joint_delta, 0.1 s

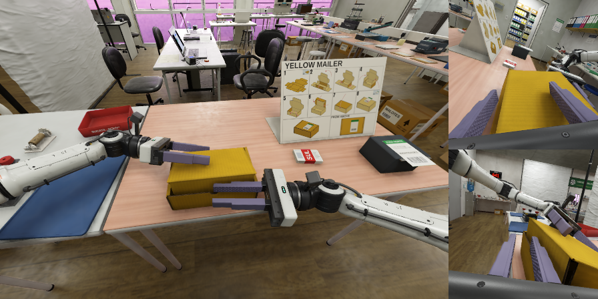R joints 45 56 -75 115 -16 31 -108, 355 16 891, 1 100 -1, 100 -1 -2, 29. L joints 64 51 -80 87 -20 52 -66, 491 57 890, 1 -98 -18, -86 -10 50, 101. Torso joints 267. Base. Head 0 44. Camera 152 0 1240, 72 0 -70, 0 -100 0

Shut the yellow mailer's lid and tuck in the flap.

R499500503501502498498501 L501502499504493498495499 B500500500
